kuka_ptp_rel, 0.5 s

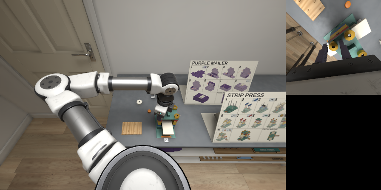R joints -53 96 90 139 86 85 -150, 545 -92 154, 0 0 -100, 90 -44 0, 36. Torso joints 685. Base. Head 0 50. Camera 247 0 672, 64 0 -77, 0 -100 0

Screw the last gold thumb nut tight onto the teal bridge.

PTP_REL {A1 -0.02, A2 -0.01, A3 0.02, A4 -0.01, A5 0.04, A6 -0.01, A7 0.21}
GRIP(20.6)
